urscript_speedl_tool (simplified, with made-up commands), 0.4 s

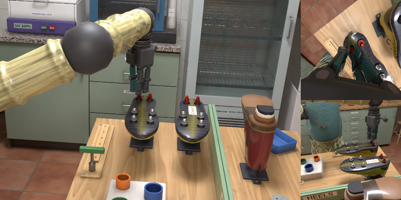R -10 565 1397, 1 100 1, 63 0 -78, 17. Camera 763, 2 40 92, 100 -5 0

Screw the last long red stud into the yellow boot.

speedl(in_tool([0.001, 0.000, -0.002, 0.02, 0.00, -1.98]), a=5)
rq_move(217)
